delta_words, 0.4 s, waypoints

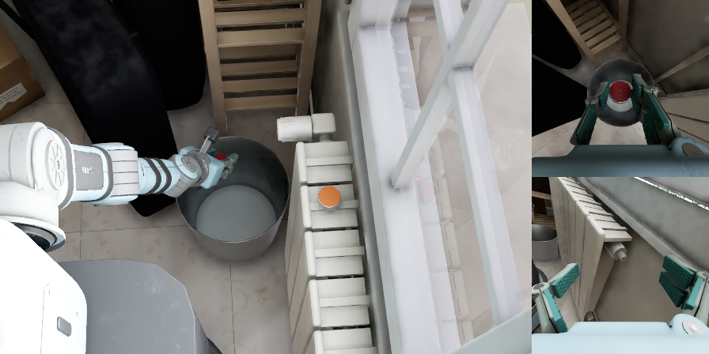R 109 1081 -289, 56 29 77, 82 -34 -47, 120. L -91 1344 588, 28 82 50, 87 0 -49, 35. Camera 1844, 0 93 38, 100 0 0

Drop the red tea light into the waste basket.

R down 42 tipaway 0 L down 41 close 12
